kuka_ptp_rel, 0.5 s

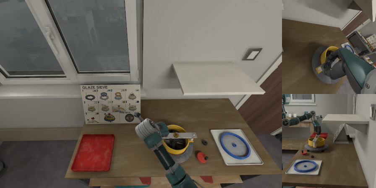R joints 9 8 -30 103 -27 -104 80, 466 -121 147, 1 -1 -100, 53 -85 1, 21, tips 15 29 124, 24 64 125, 6 65 125, -10 40 63, -21 39 57. Torso joints 857. Base. Camera 134 -6 821, 70 -3 -71, -4 -100 0

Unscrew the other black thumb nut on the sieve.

PTP_REL {A1 -2.12, A2 9.81, A3 -2.79, A4 6.65, A5 10.87, A6 11.78, A7 -12.98}
GRIP(4.2)
SET_index({index_x -0.4, index_y 0.0, index_z -1.2})
SET_ring({ring_x 0.1, ring_y -0.1, ring_z -3.9})
SET_little({little_x 0.5, little_y 1.1, little_z -3.3})
